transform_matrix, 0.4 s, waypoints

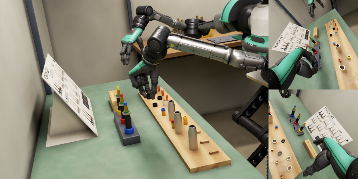R 529 -288 183, -1 0 -100, 86 51 0, 96, tips 16 -12 123, 24 106 124, 6 106 125, -10 40 66, -21 39 59. L 572 140 160, -1 0 -100, -39 92 0, 14, tips 15 -31 124, 24 -59 126, 7 -60 125, -10 -42 56, -22 -41 51. Base. Camera 774 1106 519, -15 -93 -32, -97 20 -12
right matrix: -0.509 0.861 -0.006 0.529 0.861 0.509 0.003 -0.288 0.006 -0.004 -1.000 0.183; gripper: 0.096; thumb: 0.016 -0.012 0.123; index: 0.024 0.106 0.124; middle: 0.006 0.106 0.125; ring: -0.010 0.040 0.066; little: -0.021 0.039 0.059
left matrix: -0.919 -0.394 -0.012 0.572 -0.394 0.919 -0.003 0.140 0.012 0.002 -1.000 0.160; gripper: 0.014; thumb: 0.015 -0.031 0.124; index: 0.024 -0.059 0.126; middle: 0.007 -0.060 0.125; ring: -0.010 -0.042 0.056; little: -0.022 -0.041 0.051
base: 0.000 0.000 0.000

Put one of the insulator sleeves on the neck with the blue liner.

right matrix: -0.509 0.861 -0.006 0.529 0.861 0.509 0.004 -0.288 0.007 -0.003 -1.000 0.183; thumb: 0.015 -0.013 0.123; index: 0.024 0.105 0.124; ring: -0.010 0.041 0.065
left matrix: -0.906 -0.423 0.000 0.639 -0.423 0.906 -0.002 0.099 0.000 -0.002 -1.000 0.159; gripper: 0.000; thumb: 0.016 -0.039 0.122; index: 0.023 -0.055 0.124; middle: 0.006 -0.056 0.123; ring: -0.011 -0.042 0.056; little: -0.021 -0.040 0.051
